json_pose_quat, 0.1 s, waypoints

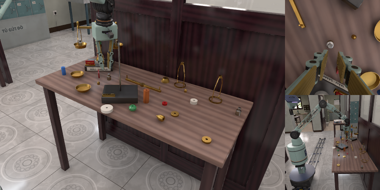R 924 65 852, 5 7 -100, -77 63 1, 27. Base. Camera -105 -638 1365, 79 36 -50, 42 -91 2
{"arm": {"position": [0.924, 0.065, 0.852], "rotation": [0.038, -0.427, 0.903, 0.021], "gripper": 0.027}, "base": [0.000, 0.000, 0.000]}

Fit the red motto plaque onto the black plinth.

{"arm": {"position": [0.936, 0.121, 0.847], "rotation": [0.005, -0.338, 0.941, 0.000]}, "base": [0.000, 0.000, 0.001]}
